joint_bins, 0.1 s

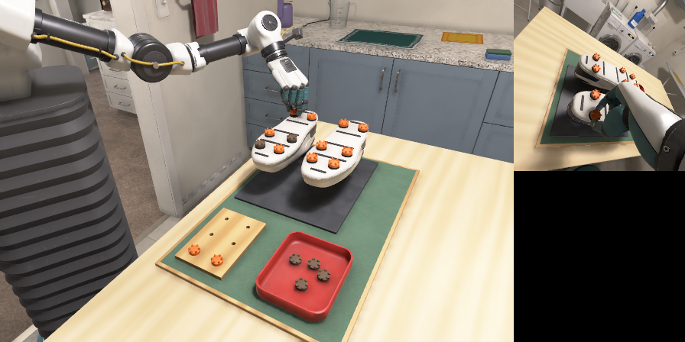R joints 55 -8 38 -42 -90 84, 638 -245 1016, 0 0 -100, 20 -98 0, 10, tips 14 29 125, 15 64 126, 7 45 63, -10 42 56, -22 42 51. Torso joints 453. Base. Camera 151 -1042 1445, 35 75 -56, 90 -44 -4

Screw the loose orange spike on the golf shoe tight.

116 129 151 135 138 94 39 128 126 128 128 130 128 128 128 128 128 128 128 128 128 128 128 128 128 128
